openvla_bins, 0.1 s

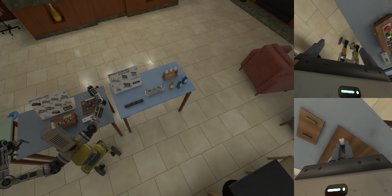R -691 -19 1827, 1 48 88, 94 30 -18, 13. L -1158 469 1243, 0 49 87, 44 -79 43, 110. Base. Camera 1642, -1 -48 -87

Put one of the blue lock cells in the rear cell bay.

126 125 119 128 128 128 0 128 128 128 128 128 128 255 128 128 128
